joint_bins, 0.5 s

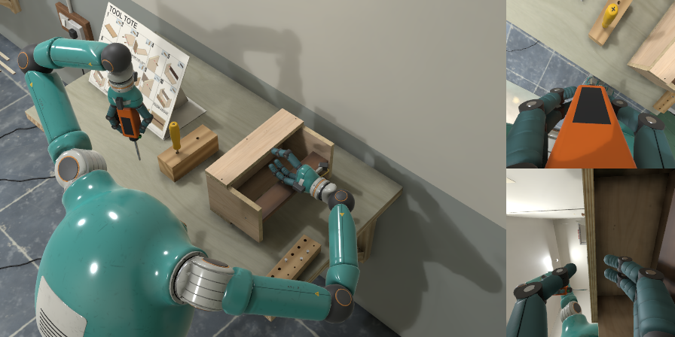R joints 64 54 -38 92 -30 50 -83, 526 -27 174, -1 100 1, 0 1 -100, 40, tips 0 -29 145, 12 28 146, -12 28 147. L joints 153 96 -75 131 -36 106 17, 247 235 336, -1 -1 -100, 50 -87 0, 35, tips 0 26 144, 12 -26 146, -12 -26 146. Torso joints 416. Base. Camera -410 -891 1605, 46 47 -76, 69 -72 -3

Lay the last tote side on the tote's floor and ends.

137 111 118 128 117 113 131 82 128 128 128 128 128 128 128 128 128 128 128 128 128 128 128 128 40 128 128 128 128 128 128 128 128 128 128 128 128 128
